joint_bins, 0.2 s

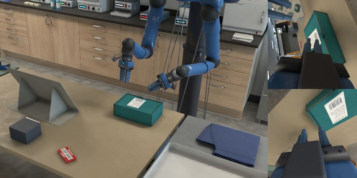R joints -22 22 101 0 -111 -154, 542 -24 188, 19 8 -98, 5 99 9, 38. L joints -1 -24 123 38 -49 -135, 448 108 147, 73 -47 -49, -41 27 -87, 13. Torso joints 727. Base. Camera 1702 1288 1007, -61 -65 -45, -74 68 3

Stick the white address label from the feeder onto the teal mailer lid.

128 128 128 128 128 128 103 138 127 142 130 112 128 145 128 128 128 128
